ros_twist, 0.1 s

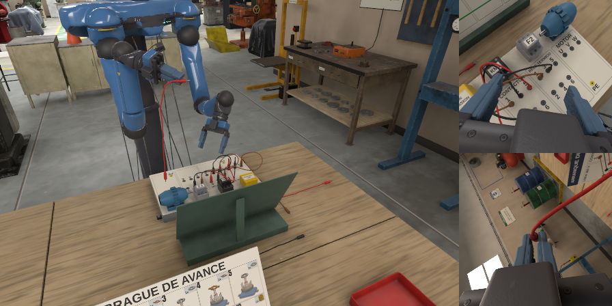R 587 -245 570, 90 32 -29, -36 19 -91, 10. L 530 -74 214, 16 -59 -79, -97 -26 0, 94. Base. Camera 1352 -808 846, -60 62 -51, 73 69 -2

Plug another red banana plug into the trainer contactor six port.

right_twist: {linear: {x: -0.088, y: 0.244, z: 0.039}, angular: {x: -0.05, y: 0.13, z: 0.70}}
right_gripper: {position: 0.000}
left_twist: {linear: {x: 0.000, y: 0.000, z: 0.000}, angular: {x: 0.00, y: 0.00, z: 0.00}}
left_gripper: {position: 0.094}
cmd_vel: {linear: {x: 0.000, y: 0.000}, angular: {z: 0.00}}
